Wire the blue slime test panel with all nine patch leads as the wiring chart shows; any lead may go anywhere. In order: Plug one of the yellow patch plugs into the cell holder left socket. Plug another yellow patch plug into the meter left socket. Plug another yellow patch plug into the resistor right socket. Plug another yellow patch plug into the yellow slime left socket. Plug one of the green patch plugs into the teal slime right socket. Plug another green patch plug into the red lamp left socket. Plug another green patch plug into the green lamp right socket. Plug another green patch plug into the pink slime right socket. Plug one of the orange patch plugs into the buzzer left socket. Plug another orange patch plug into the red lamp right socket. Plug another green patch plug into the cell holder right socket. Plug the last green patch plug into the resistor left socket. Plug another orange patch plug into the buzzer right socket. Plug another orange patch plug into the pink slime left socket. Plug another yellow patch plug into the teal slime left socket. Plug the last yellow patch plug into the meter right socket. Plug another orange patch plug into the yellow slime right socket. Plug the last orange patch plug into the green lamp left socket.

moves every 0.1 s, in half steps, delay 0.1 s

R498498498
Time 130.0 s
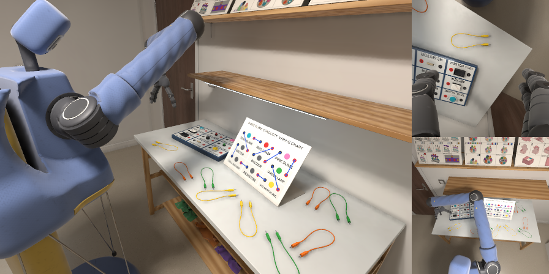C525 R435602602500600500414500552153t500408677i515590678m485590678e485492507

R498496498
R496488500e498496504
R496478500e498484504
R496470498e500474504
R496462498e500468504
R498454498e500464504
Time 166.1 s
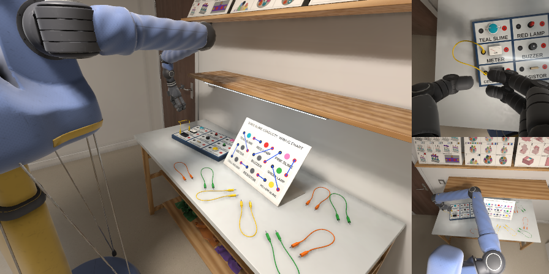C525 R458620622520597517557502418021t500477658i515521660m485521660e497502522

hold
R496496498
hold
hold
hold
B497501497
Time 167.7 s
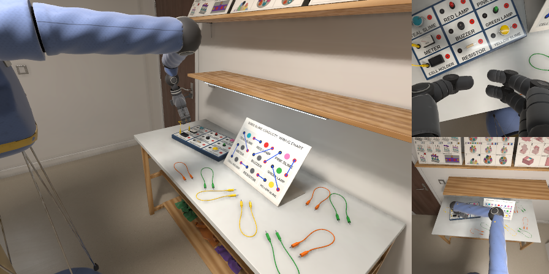C525 R474619554525596509526502404021t500477658i515521660m485521660e478502447

B467515462
B479509476
hold
hold
hold
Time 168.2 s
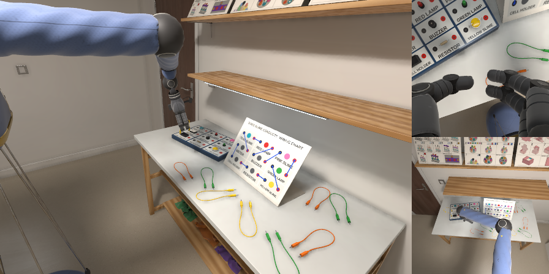C525 R475619538525596507519503402021t500477658i515521660m485521660e470502431

hold
hold
hold
hold
hold
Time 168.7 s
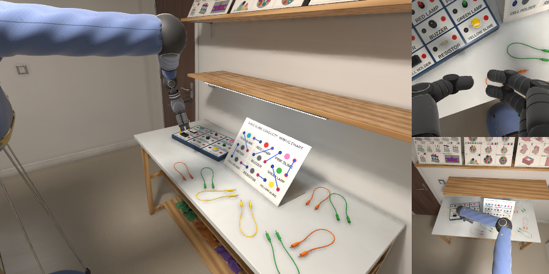C525 R475619538525596507519502402021t500477658i515521660m485521660e470501431

R500500500
R509498489502506500500
R519496476502512502500
R537498453505522505500
R553504435507532507500
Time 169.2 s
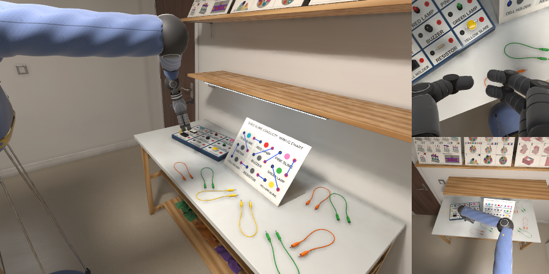C525 R478619535525597507513504401021t500477658i515521660m485521660e472502428

R569514419507542509500
R578524412509550511500
R580536410509556511500
R578544410507558511500
R578546412507558511500
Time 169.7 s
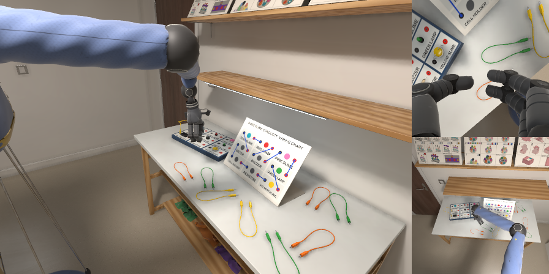C525 R500628510517598505463511408021t500477658i515521660m485521660e481511402

R578548410507558509500
R578548410505558509500e508536435
R578548410505558509500
R578550410503558510500
R578550410503558510500
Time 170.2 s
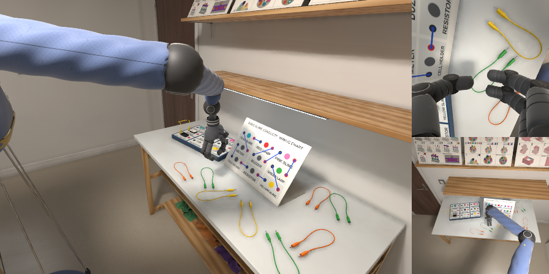C525 R521642485509600503419509441021t500477658i515521660m485521660e483521384

R578548412501558508500
R576546412501558508500
R574540415501554506500
R571536417500548504500
R565524424498538502500
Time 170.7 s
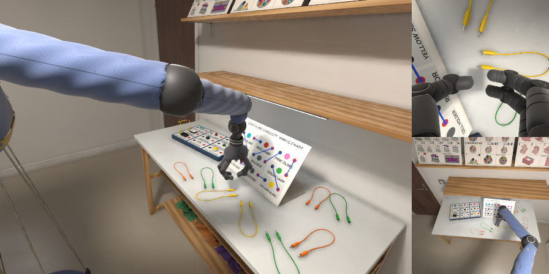C525 R542654461502600501401502489021t500477658i515521660m485521660e482531376

R560516428498528502500
R551506441500520502500
R540500451500514500500
R526496467498508500500
R516496480498506500500
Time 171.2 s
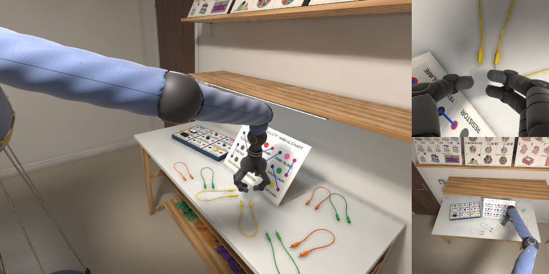C525 R555657446500600500400500507021t500477658i515521660m485521660e482533375

R505496493
hold
R496496498
hold
hold
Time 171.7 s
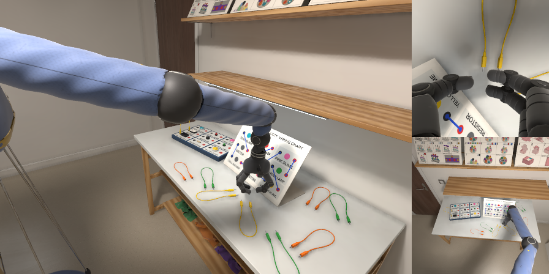C525 R556657445500600500400500508021t500477658i515521660m485521660e482533375

hold
R493512489500500498500
R489530475
R486544465
R486546469
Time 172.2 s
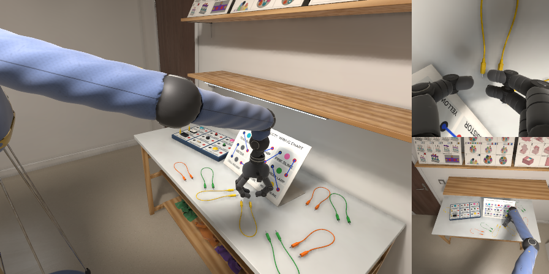C525 R555664441500600500400500508021t500477658i515521660m485521660e481536371

R491538479
R495526493
R498512500
R502504500
R510500497
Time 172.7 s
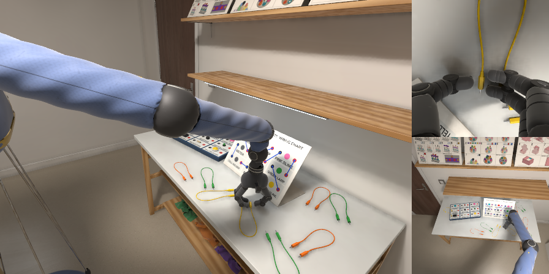C525 R555671438500600500400500508021t500477658i515521660m485521660e480539371

R518498498
R524500499
R522502499
R514504498500502498500
R502504500
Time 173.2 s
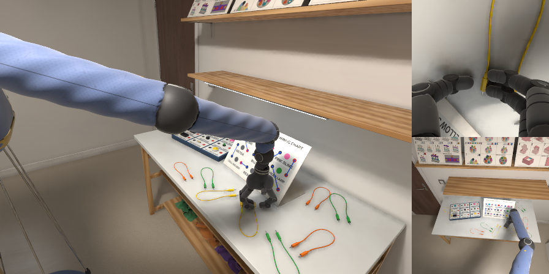C525 R561672437500600500400500509021t500477658i515521660m485521660e480541378

R496502498
hold
Rm500501501
Rt500501501i500501501
Rt500505501i500497501m500497501
Ri500496500m500496500
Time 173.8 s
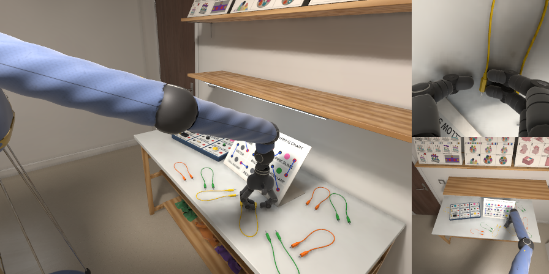C525 R561672438501600500400501509020t500478659i515520660m485520660e479541379

R496500498t500505500i500495500m500495500
Rt500504500i500495500m500495500
R496498498i500495500m500495500
Rt500503500i500496500m500496500
Rt500503500i500495500m500495500
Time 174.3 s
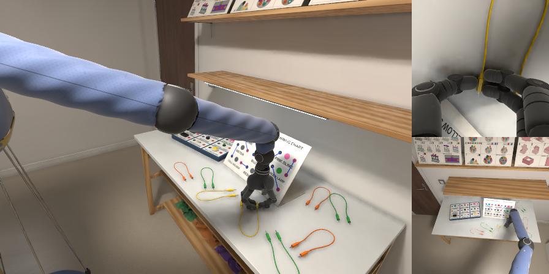C525 R561672438501600500400501509007t500484659i515514660m485514660e479541379

Rt500499500i500495500m500499500
Rt500500499i500500499
Rt500502498i500499499m500499499
Ri500501499
Rt500503499i500499500m500498500
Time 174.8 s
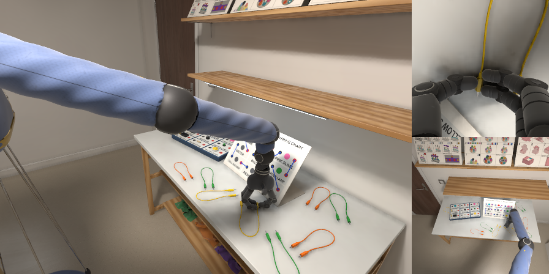C525 R561672437501600500400501509005t500485658i515512659m485512660e479541379

Rm500498499
hold
Ri500498499
R496494500
R496490498
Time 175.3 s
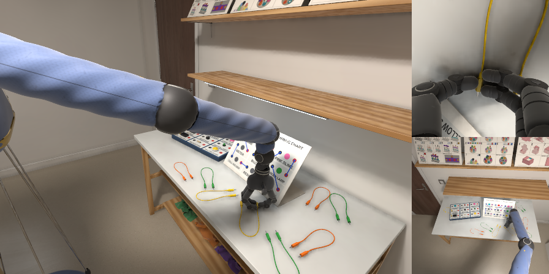C525 R561672437501600500400501509005t500485658i515512659m485512659e479541379

R496482498500498500500
R494468501502492498500t500502499m500498500
R494450503505486493500i500498500
R496432502507474489500t500503499
R497418506508460485500t500504498i500497499m500497498
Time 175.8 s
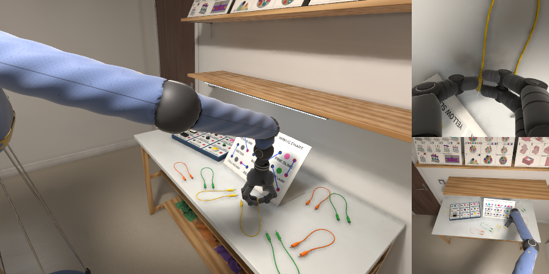C525 R561663438505600503400505498003t500486658i515511660m485511660e482535366

R491404509510446479500m500496498e507464405
R485394508509438473500t500504498i500497498e498462385
R477386507504432467500
R469382510500428464500
R461382509493428461500i500497499
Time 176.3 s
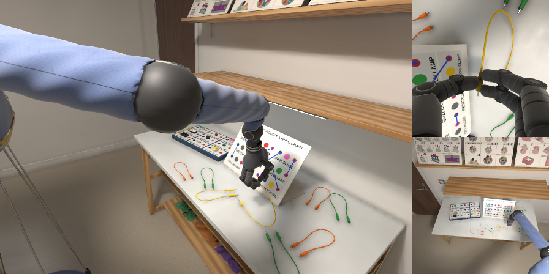C525 R558638440524596514418528450003t500486658i515511659m485511660e482524342

R457382507489430459500
R454380505485432459500
R454380505481434458500
R456380505478436454500e481450440
R454384505474438453500e483452444
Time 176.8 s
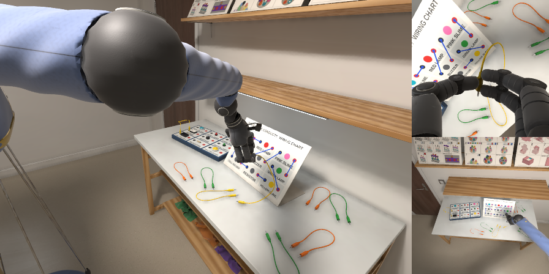C525 R548606442548584524479538410002t500486658i515510660m485511660e478508320

R451384514472442453500e487460455
R448392520470446455500e488464469
R449406528473456461500
R448424536478464468500
R449446546483474478500
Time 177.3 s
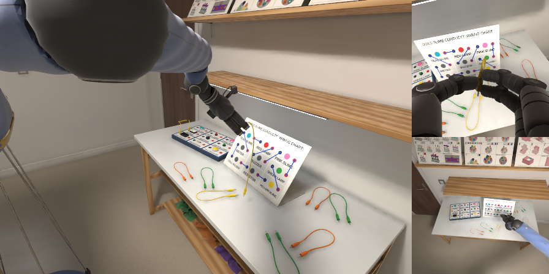C525 R534577448565568533539508408002t500486658i515510660m485511660e474495311

R450464554488482485500
R449480564495488493500
R448492569
R441496578500494500500e523490572
R432496587500494500500e525476590
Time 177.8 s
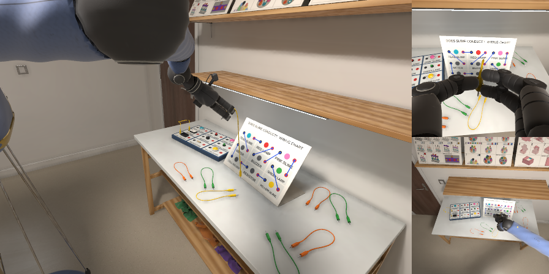C525 R521572465566565537549500413002t500486658i515510660m485511660e480492326

R423494594500494500500e522478600
R415496599498492500500e521484612
R409496601498492500500e516490617
R405496600500492500500e512494619
R401496598500492500500e504490620
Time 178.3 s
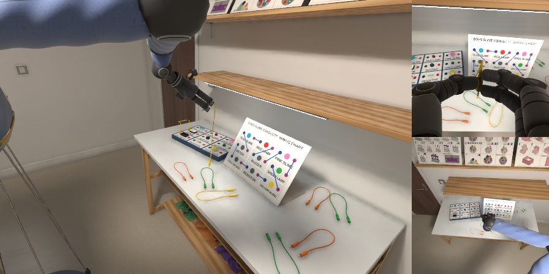C525 R502572489564565541554500416002t500486658i515510660m485511660e485488351

R399496595500492500500e499490623
R394496593498492500500e493494624
R392496589498492500500e486496622
R391498584500492500500e480492619
R393498579500492500500e474486616
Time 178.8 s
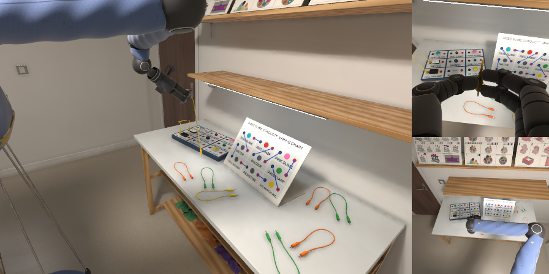C525 R472572517560565547562500421002t500486658i515510660m485511660e483484393

R398492573500492500500e462444617
R403496564500494500500e446406619
R412496555500494498500e437398610
R419498548500494500500e437416594
R432510540e452460574
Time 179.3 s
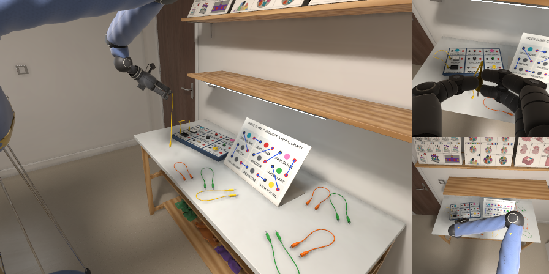C525 R448572534557564551566500425002t500486658i515510660m485511660e468462426

R444526535498496500500e471506560
R457548531498496500500e486540548
R469566530500496500500e500572534
R485586528e511598523
R503600528500498500500e515596508
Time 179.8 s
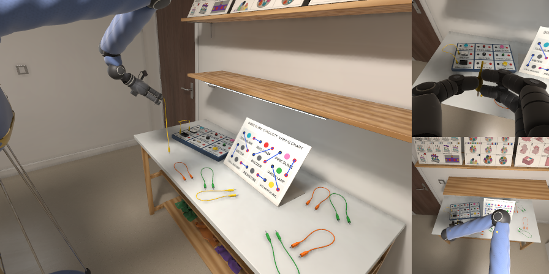C525 R439584542556565552568500427002t500486658i515510660m485511660e463468438

R530604529500496500500e522584485
R552602532502492500500e530574468
R573592538502488500500e533554454
R586582542500486502500e529538456
R596570549500480502500
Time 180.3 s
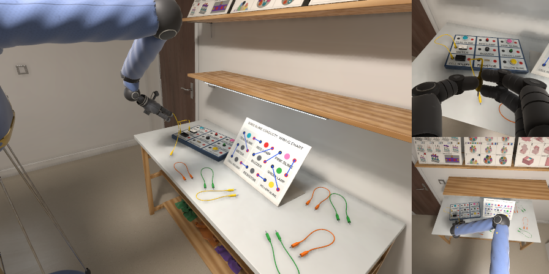C525 R454613552552565555573499431002t500486658i515510660m485511660e468490435

R605564554500476502500e532548448
R610560557502474502500e531572442
R611562555504474502500e524584451
R609560555504476502500e509572477
R605562552504478500500i500497498e494560503
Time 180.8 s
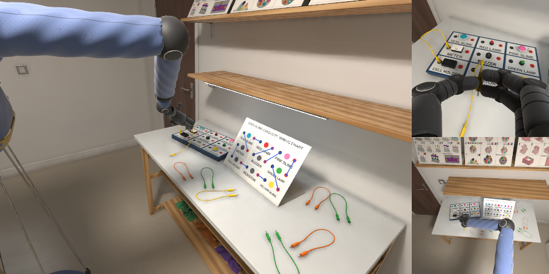C525 R480630566541566563584500446002t500486658i515510660m485511660e473503427

R592562547504480498500
R579562541504484498500
R562554531504490500500
R547544521504494500500
R530530513
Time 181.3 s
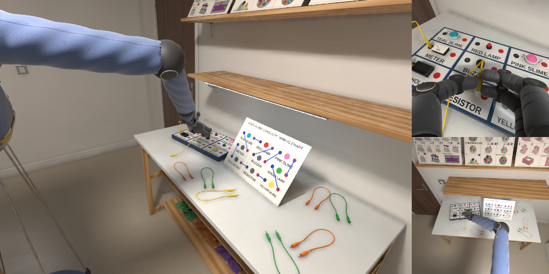C525 R502647577532565569590501457002t500486658i515510660m485511659e469518432

R515518508
R506508503
hold
hold
hold
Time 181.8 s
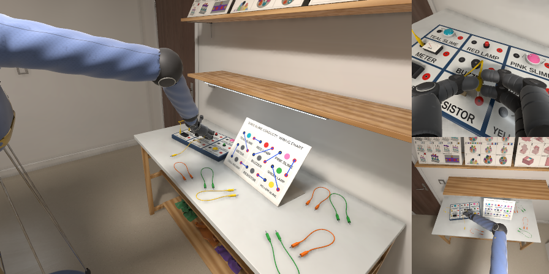C525 R505651579532565570591501458002t500486658i515510660m485511659e466524434

hold
hold
hold
R500496500
hold
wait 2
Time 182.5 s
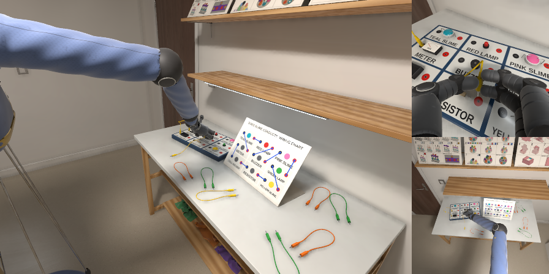C525 R506651579532564570591501458002t500486658i515510660m485511659e467524434

R498508500
R500520500
R500526500
R500524500
R498520498
R494512497
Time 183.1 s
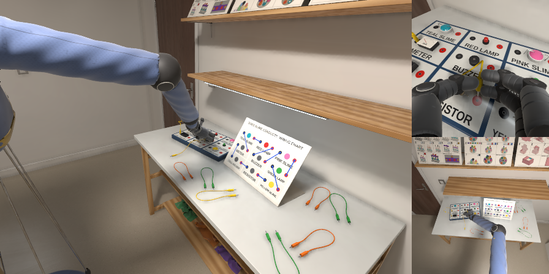C525 R506657579532565570591501458002t500486658i515510660m485511659e465530435

R493508495
R493508493
R493506493
R493506493
R493504493
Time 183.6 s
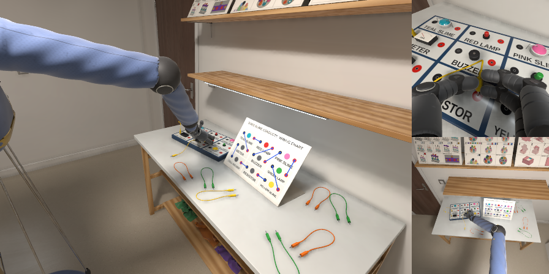C525 R505659577532564570591501458002t500486658i515510660m485511659e465531434

R493502493
R493498493498500498500
R491496491498500496500
R490494487496500497500
R488494485494500497500
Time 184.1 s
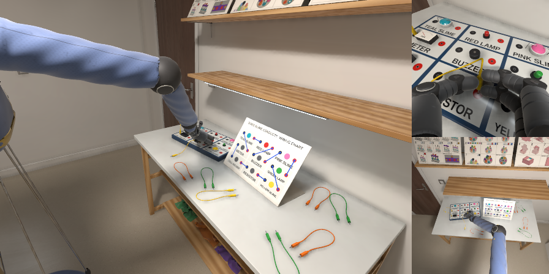C525 R505659576533564570591499458003t500486659i515511659m485511660e465529434

R488494483490500497500
R488496481486500498500
R488498481478500501500
R488498485472502505500
R495496493467502512500
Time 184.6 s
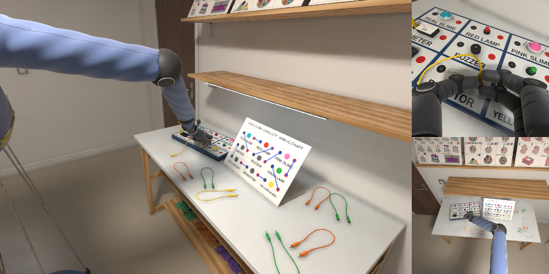C525 R502657572534572561591493458001t500486659i515510659m485507658e465522437

R498496498464502520500
R500494500462504523500
R498494500462504523500
R498498500464502522500
R500502500466500522500
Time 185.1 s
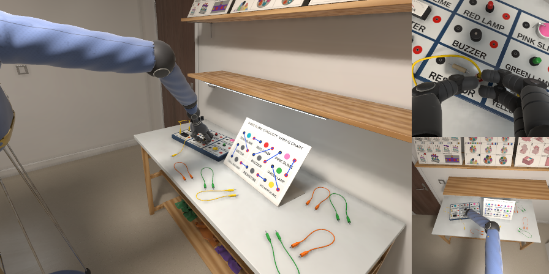C525 R502658571519591536591497458001t500486659i515510658m485507658e455520453

R498504500478500515500
R496508500
R497512494
R497516492
R500516496
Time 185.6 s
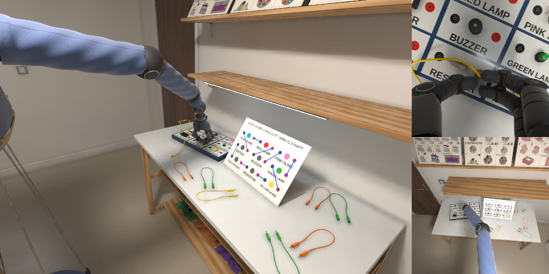C525 R502658570511596524591500458001t500485659i515510657m485507658e447524461

R500514500
R499508506
R499508506
hold
R496510500
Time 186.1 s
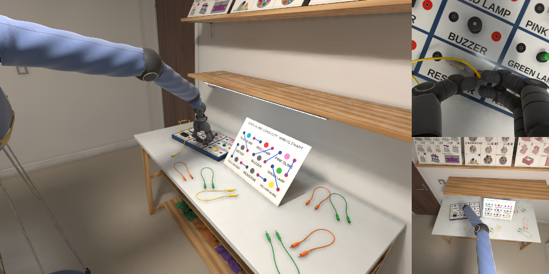C525 R502659571511596524591500458001t500485659i515510656m485507658e445526462

hold
R496510498
hold
R496510498498500500500
hold
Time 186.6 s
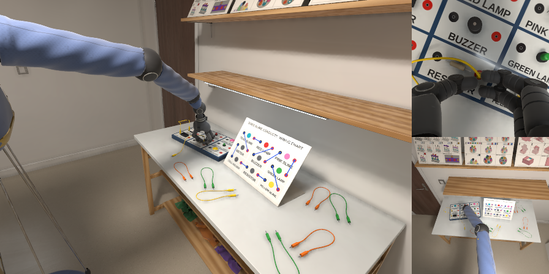C525 R502659571511596524591500458002t500485659i515510656m485507658e445526462

hold
R496506498t500504498i500498501
R496504498t500501500i500499500
R496500498t500499500i500501500m500501500
R496498498t500497500i500503500m500503500
